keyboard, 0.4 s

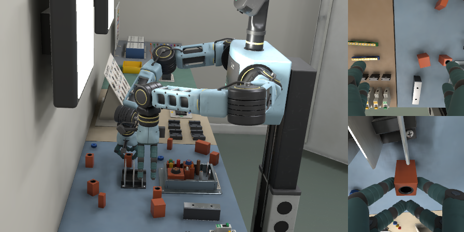R -131 791 1611, 4 90 44, -100 0 9, 23, tips 19 -20 130, 19 20 131, -19 6 126, -19 -6 126. L -44 621 1194, 0 100 0, -6 0 100, 112, tips 19 66 131, 19 -66 131, -19 -66 131, -19 66 131. Base. Camera 1722, 2 36 93, 100 -6 0

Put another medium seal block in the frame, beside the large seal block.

R> d10 r57 s4 e2 x15 index 0 -1 -2
